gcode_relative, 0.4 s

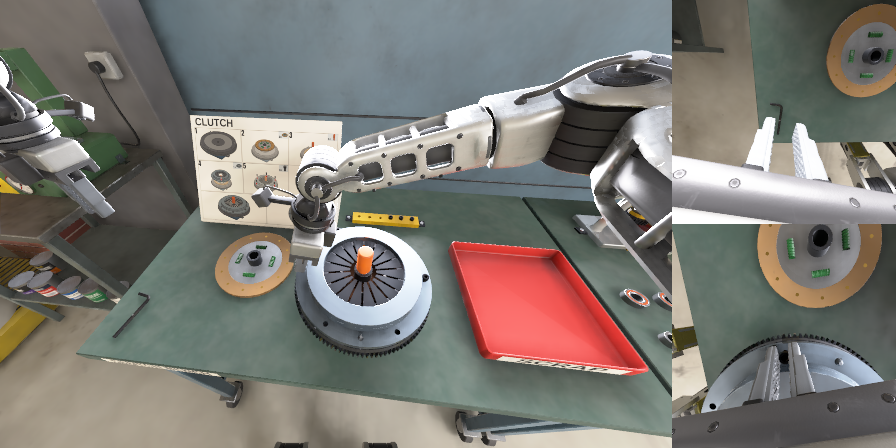R 384 70 119, 0 24 -97, 100 -1 -1, 12. L 419 420 232, 0 0 -100, -34 -94 1, 22. Base. Head 0 45. Camera 121 0 490, 71 0 -71, 0 -100 0

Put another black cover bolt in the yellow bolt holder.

T1 G91 G1 X4.5 Y1.7 Z33.9 A0.0 B0.0 C1.1 S0.2
